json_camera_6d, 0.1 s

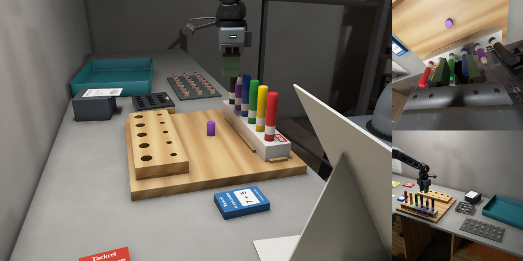R 83 -150 785, 2 91 42, -1 -42 91, 36. Base. Camera 386, -2 -91 -42
{"arm": {"position": [0.083, -0.150, 0.785], "rotation": [-1.000, 0.023, 0.003, -0.007, -0.420, 0.908], "gripper": 0.036}, "base": [0.000, 0.000, 0.000]}

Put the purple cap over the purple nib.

{"arm": {"position": [0.050, -0.116, 0.787], "rotation": [-0.988, -0.044, 0.147, 0.152, -0.418, 0.895], "gripper": 0.036}, "base": [0.000, 0.000, 0.000]}
